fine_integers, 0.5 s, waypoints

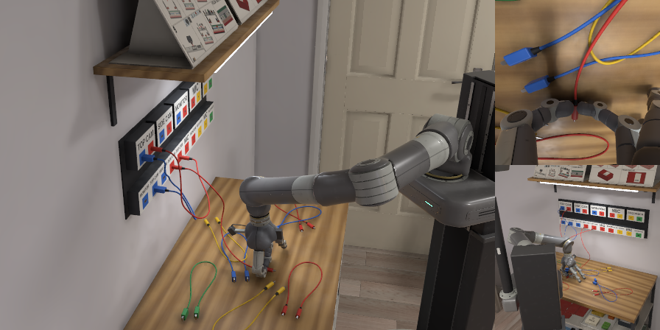R 544 -156 785, -11 0 -99, -62 -78 7, 4, tips 0 -18 156, 30 120 160, 0 9 159, -30 121 160. Base. Camera 1164 1233 1852, -34 -84 -42, -93 37 1
54364,-15650,78469,29265,-10325,-1640,355,0,-1796,15616,3034,12039,16048,0,889,15864,-3034,12094,16033,0,0,0

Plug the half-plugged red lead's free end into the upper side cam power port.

54362,-15684,82962,29301,-10207,-1633,0,0,134,14604,3034,10562,17071,0,-1908,13862,-3034,10622,17044,5,0,5
